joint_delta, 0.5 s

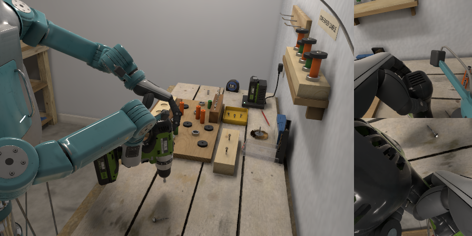R joints 56 4 -63 70 80 -84 120, 397 115 164, -45 83 -33, 7 -33 -94, 0, tips 24 46 120, 25 59 124, 5 43 109. L joints 52 39 -59 119 28 -78 96, 502 107 245, 18 -47 -87, -94 -35 0, 52, tips 12 -12 124, 16 -79 125, 2 -80 125. Torso joints 447. Base. Camera 623 -650 648, -9 89 -44, 99 12 3

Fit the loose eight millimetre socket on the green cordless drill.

R497504501507499503499500t504539465i494474484m499482463 L508502508497532493493485t510441473i504539487m502521494
